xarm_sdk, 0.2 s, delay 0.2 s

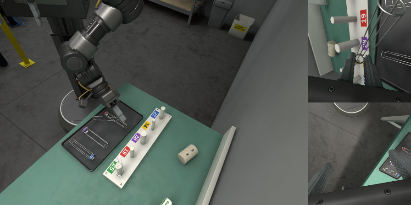R 387 13 364, 0 0 -100, 0 100 0, 110. L 631 334 107, 49 51 -71, -65 -33 -69, 18. Camera 1002 361 679, -60 15 -78, 13 99 10
right.set_servo_cartesian([386.8, 13.3, 364.1, -180.0, 0.0, -180.0])
right.set_gripper_position(850)
left.set_servo_cartesian([631.2, 333.8, 107.2, -136.0, 9.8, -53.7])
left.set_gripper_position(141)

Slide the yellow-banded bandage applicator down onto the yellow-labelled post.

right.set_servo_cartesian([386.8, 13.3, 364.1, -180.0, 0.0, -179.9])
left.set_servo_cartesian([622.4, 354.9, 119.3, -135.8, -11.6, -30.9])
left.set_gripper_position(113)
